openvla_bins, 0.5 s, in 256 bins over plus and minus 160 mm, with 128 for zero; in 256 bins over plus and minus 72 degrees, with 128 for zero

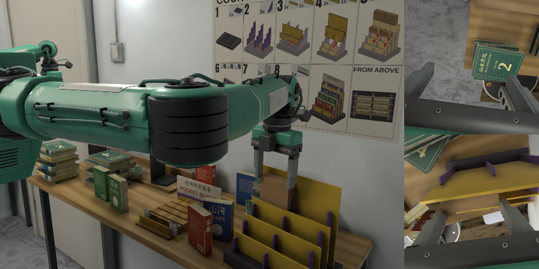R 172 104 789, 1 97 25, 67 18 -72, 82. L -636 -150 1420, 1 97 24, 73 16 -67, 110. Base. Camera 1283, -1 -97 -24

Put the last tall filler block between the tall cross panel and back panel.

128 133 129 128 128 128 175 128 128 128 128 128 128 255 128 128 128
